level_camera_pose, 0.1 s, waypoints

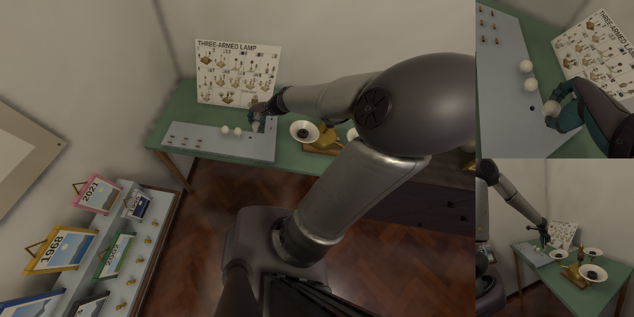R 82 540 486, 0 100 0, -58 0 81, 32, tips 15 22 124, 24 69 125, 6 70 125, -10 40 60, -21 40 53. Base. Camera 1427, 0 87 50, 100 0 0
R521635372500600500442500581032t500500500i500500500m500500500r500500500l500500500 B500500500

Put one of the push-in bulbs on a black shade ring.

R540625379500600500456500590018t501507498i500495499m500499500r500501499l500501498
